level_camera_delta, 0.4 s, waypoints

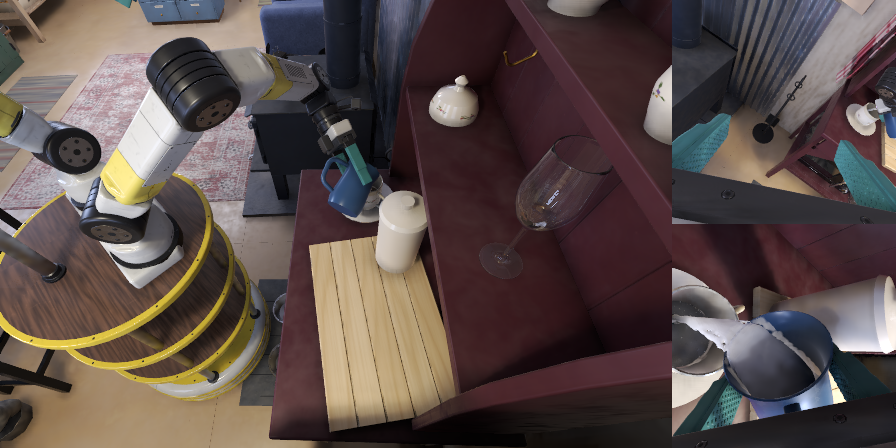R 39 602 555, 43 61 -66, 30 -79 -53, 79. L -533 323 943, 76 64 11, 32 -22 -92, 110. Camera 751, -3 82 58, 100 3 0

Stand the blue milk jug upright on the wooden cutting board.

R499502499507500495490 L500500500
